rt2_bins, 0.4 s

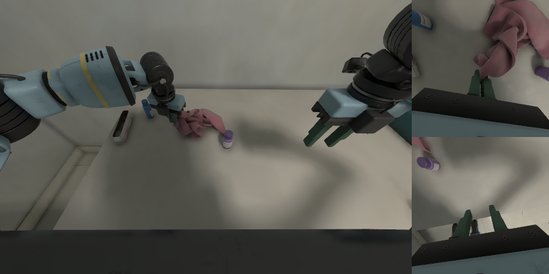R 382 -265 245, 0 0 -100, -1 -100 0, 40. L 581 127 118, 15 0 -99, -30 -95 -5, 4. Base. Head 0 52. Camera 192 0 498, 62 0 -78, 0 -100 0

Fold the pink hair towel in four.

0 128 128 128 128 128 128 163 131 129 180 125 112 140 250 128 128 128 128 128
